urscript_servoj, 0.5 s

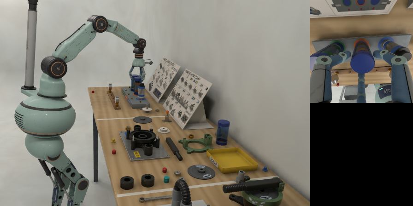R joints 5 36 74 0 63 147, 583 -58 153, -1 -1 -100, -89 -46 1, 61, tips 0 -37 146, 35 21 146, -33 19 147. Torso joints 289. Base. Camera -825 -1632 641, 68 67 -30, 71 -70 5
servoj([0.0928, 0.6363, 1.2965, -0.0036, 1.0921, 2.5732])
rq_move(145)
set_thumb([0.000, -0.037, 0.146])
set_index([0.035, 0.021, 0.146])
set_middle([-0.033, 0.019, 0.147])
set_torso([0.289])
set_base([0.000, 0.000, 0.0000])

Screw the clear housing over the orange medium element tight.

servoj([0.0975, 0.6293, 1.3078, 0.0022, 1.0835, 1.3720])
rq_move(136)
set_thumb([0.000, -0.041, 0.146])
set_index([0.036, 0.020, 0.146])
set_middle([-0.035, 0.021, 0.147])
set_base([0.000, 0.000, -0.0001])
